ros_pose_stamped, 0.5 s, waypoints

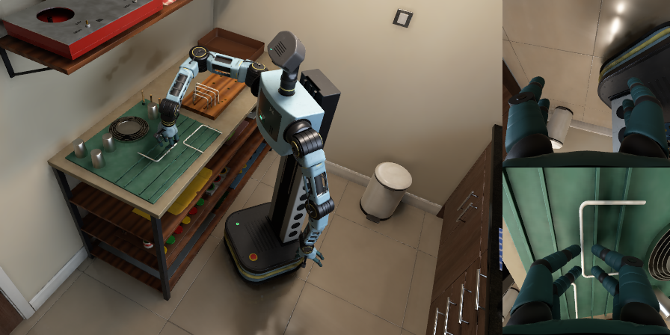R 501 -227 917, 8 -11 -99, 62 -77 14, 14, tips 19 -15 131, 19 15 131, -19 15 132, -19 -15 131. L -63 328 450, -31 -5 -95, 70 -68 -19, 112, tips 19 66 131, 19 -66 131, -19 -66 131, -19 66 131. Base. Camera 754 1070 2128, -34 -61 -72, -91 39 10
right_pose: {position: {x: 0.5005, y: -0.2268, z: 0.9173}, orientation: {x: 0.941, y: 0.331, z: 0.022, w: 0.064}}
right_gripper: {position: 0.0136}
right_thumb: {thumb_x: 0.0185, thumb_y: -0.0147, thumb_z: 0.1309}
right_index: {index_x: 0.0186, index_y: 0.0151, index_z: 0.1315}
right_middle: {middle_x: -0.0186, middle_y: 0.0151, middle_z: 0.1315}
right_ring: {ring_x: -0.0186, ring_y: -0.0146, ring_z: 0.1313}
left_pose: {position: {x: -0.0634, y: 0.3280, z: 0.4499}, orientation: {x: -0.904, y: -0.396, z: 0.156, w: 0.039}}
left_gripper: {position: 0.1117}
left_thumb: {thumb_x: 0.0186, thumb_y: 0.0661, thumb_z: 0.1310}
left_index: {index_x: 0.0186, index_y: -0.0661, index_z: 0.1310}
left_middle: {middle_x: -0.0186, middle_y: -0.0661, middle_z: 0.1310}
left_ring: {ring_x: -0.0186, ring_y: 0.0661, ring_z: 0.1310}
base: {forward: 0.0000, left: 0.0000, turn_left: 0.000}

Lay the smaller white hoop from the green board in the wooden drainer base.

right_pose: {position: {x: 0.5004, y: -0.2260, z: 0.8672}, orientation: {x: 0.941, y: 0.330, z: 0.023, w: 0.066}}
right_thumb: {thumb_x: 0.0185, thumb_y: -0.0144, thumb_z: 0.1309}
right_index: {index_x: 0.0186, index_y: 0.0145, index_z: 0.1315}
right_middle: {middle_x: -0.0186, middle_y: 0.0145, middle_z: 0.1316}
right_ring: {ring_x: -0.0186, ring_y: -0.0147, ring_z: 0.1313}
left_pose: {position: {x: -0.0636, y: 0.3280, z: 0.4499}, orientation: {x: -0.904, y: -0.396, z: 0.157, w: 0.039}}
